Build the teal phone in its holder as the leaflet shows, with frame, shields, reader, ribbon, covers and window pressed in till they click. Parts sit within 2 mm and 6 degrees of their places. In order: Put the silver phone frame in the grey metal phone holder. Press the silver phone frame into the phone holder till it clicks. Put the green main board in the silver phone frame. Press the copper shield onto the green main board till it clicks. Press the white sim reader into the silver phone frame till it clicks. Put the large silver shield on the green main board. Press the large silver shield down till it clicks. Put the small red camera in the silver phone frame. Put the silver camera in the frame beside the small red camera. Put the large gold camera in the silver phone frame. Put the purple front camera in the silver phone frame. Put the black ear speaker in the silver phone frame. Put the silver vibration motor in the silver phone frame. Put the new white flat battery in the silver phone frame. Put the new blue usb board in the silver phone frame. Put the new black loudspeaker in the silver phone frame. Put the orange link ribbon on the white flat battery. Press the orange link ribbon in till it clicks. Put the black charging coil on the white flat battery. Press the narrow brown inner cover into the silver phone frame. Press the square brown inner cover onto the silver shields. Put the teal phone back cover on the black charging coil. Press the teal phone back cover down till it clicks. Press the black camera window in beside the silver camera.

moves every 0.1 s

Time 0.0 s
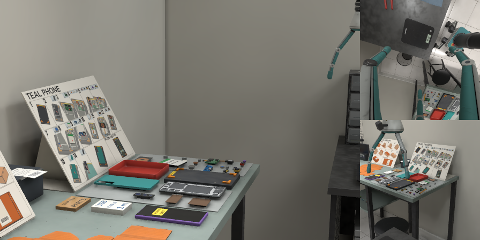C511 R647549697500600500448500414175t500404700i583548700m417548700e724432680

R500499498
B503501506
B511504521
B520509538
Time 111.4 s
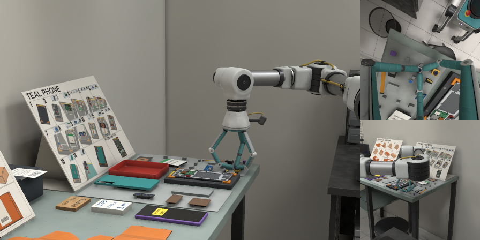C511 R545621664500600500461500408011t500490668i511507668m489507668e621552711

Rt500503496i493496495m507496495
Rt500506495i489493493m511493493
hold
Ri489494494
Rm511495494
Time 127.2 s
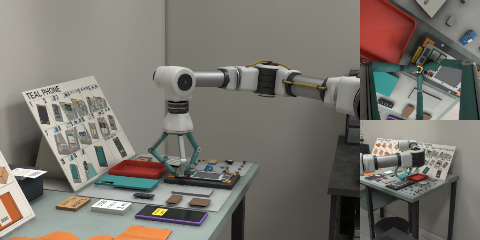C511 R502618637500600500595500468014t500487667i513507667m489506668e573550689

Rt500499500i500500501m499500500
Rt500498500i501500500
Rt500497500i502501500m498501500
Rm498501500
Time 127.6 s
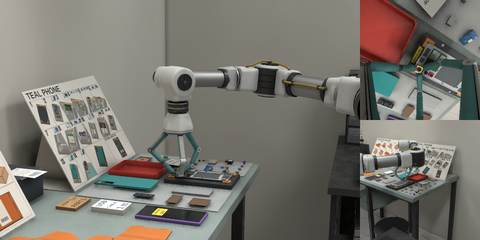C511 R501618637500600500595500468017t500484667i514507667m487506668e573550689

R501499499i502501501
R501497500i503501501
R501495500i503501502
R501492500
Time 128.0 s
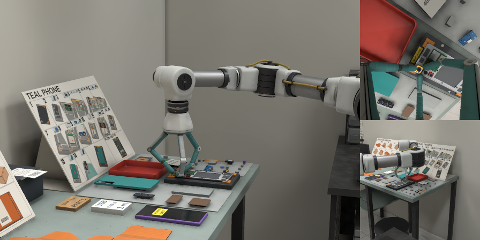C511 R502618637500600500595500468020t500484667i516508668m486507668e574550689

R500490499i500500501m499501500
R500490499i498500500
R500492499t500500501i498500499
Rt500499501m500501500
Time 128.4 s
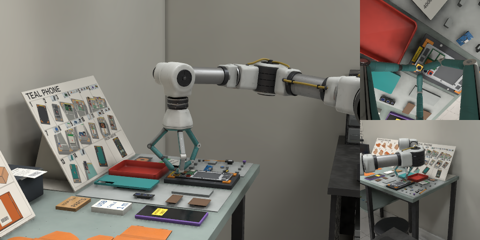C511 R501615637500600500595500468020t500484667i515508668m486507668e574549689

hold
hold
R501498499
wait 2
R502498501500496500500t500501499i499500499m502499499
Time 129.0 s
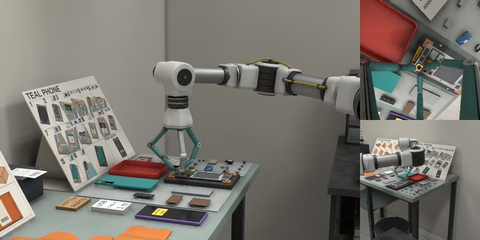C511 R501614638500600500595500468021t500483668i515508668m486508668e574549689

R505499503500492500500t500504498i495498498m505497498
R509499506500485500500t500501499i499500499m501499499
R513499510500478500500t500504498i496498498m504498498
R518498515500470500500t500500501i501500501m498501501
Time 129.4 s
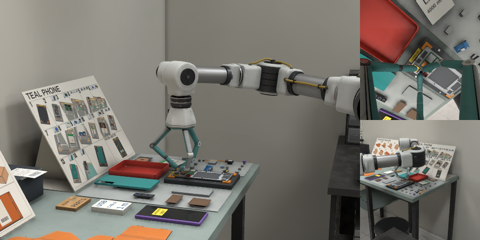C511 R504614640500600500599500485013t500487666i511507666m490506666e576549691

R522498518500462500500m499501501
R526498522500455500500e527501521
R529498524500449500500e530501522
R532498527500444500500e534501523
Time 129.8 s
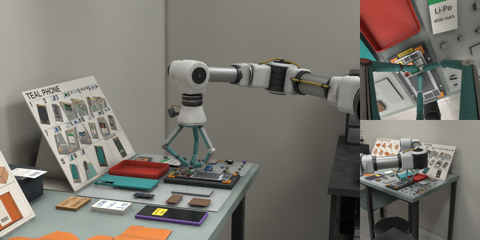C511 R513614647500600500594500535016t500486667i512507667m488507667e584549697

R534498529500440499500
R536498530500437499500
R537498531500435499500
R538498532500434500500
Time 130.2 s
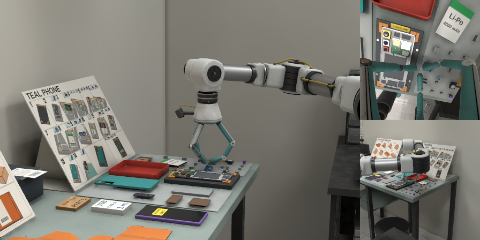C511 R525614657500600500548500587016t500486667i513507667m488507667e597550704

R538498532500433500500
R538498532500433500500e548503518
R537498531501434500500e547501515
R536498530501436499500e546500513
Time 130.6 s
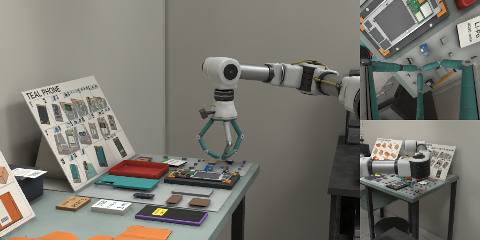C511 R537614667499600500476500597016t500486667i513507667m488507667e613551709

R534498528501439499500
R531499526500444499500
R529499524500449499500
R526499521500455499500
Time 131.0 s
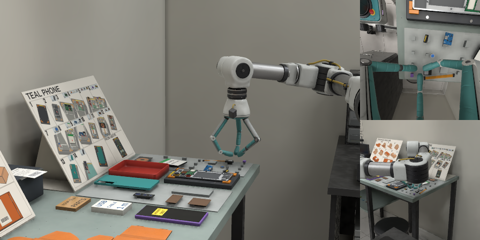C511 R548614675500600500424500565016t500486667i513507667m488507667e627552712

R522498518500461500500
R517499514500469500500
R513500510500477500500
R508501506501486500500
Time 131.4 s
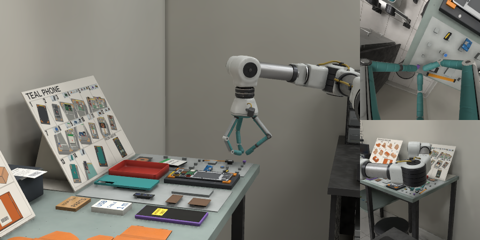C511 R553614680500600500408500538016t500486667i513507667m488507667e635553712

R504502502
R502502500500497500500
hold
hold
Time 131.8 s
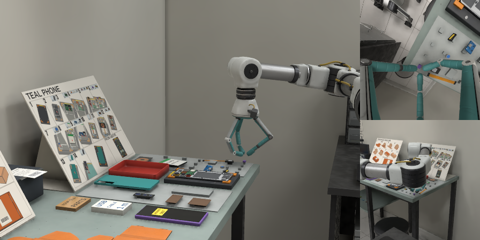C511 R554615680500600500405500532016t500486667i513507667m488507667e636553712

R501500499
hold
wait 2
R500499499
R500500499
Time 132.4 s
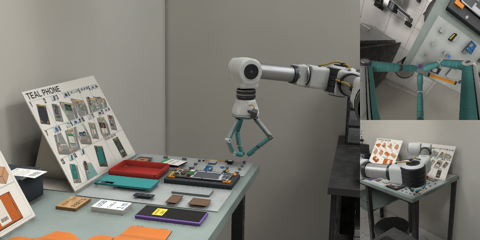C511 R554615680500600500405500532016t500486667i513507667m488507667e637553712

R500503499
R500506499
R501508499
R501508498
